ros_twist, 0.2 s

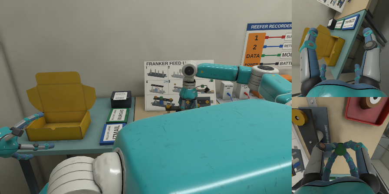R 519 -209 85, 1 0 -100, -48 88 0, 23, tips 0 -18 123, 18 0 123, 0 19 123, -18 0 122. L 373 426 183, 69 -62 -37, -71 -68 -19, 126, tips 0 73 123, 73 0 123, 0 -73 123, -73 0 123. Base. Camera -232 238 532, 88 -27 -40, -31 -95 -3

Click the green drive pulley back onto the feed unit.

right_twist: {linear: {x: 0.111, y: -0.001, z: 0.094}, angular: {x: 0.00, y: 0.00, z: 0.00}}
right_gripper: {position: 0.008}
right_thumb: {thumb_x: 0.000, thumb_y: 0.000, thumb_z: 0.000}
right_index: {index_x: 0.000, index_y: 0.000, index_z: 0.000}
right_middle: {middle_x: 0.000, middle_y: 0.000, middle_z: 0.000}
right_ring: {ring_x: 0.000, ring_y: 0.000, ring_z: 0.000}
left_twist: {linear: {x: 0.000, y: 0.000, z: 0.000}, angular: {x: 0.00, y: 0.00, z: 0.00}}
left_gripper: {position: 0.126}
left_thumb: {thumb_x: 0.000, thumb_y: 0.000, thumb_z: 0.000}
left_index: {index_x: 0.000, index_y: 0.000, index_z: 0.000}
left_middle: {middle_x: 0.000, middle_y: 0.000, middle_z: 0.000}
left_ring: {ring_x: 0.000, ring_y: 0.000, ring_z: 0.000}
cmd_vel: {linear: {x: 0.000, y: 0.000}, angular: {z: 0.00}}
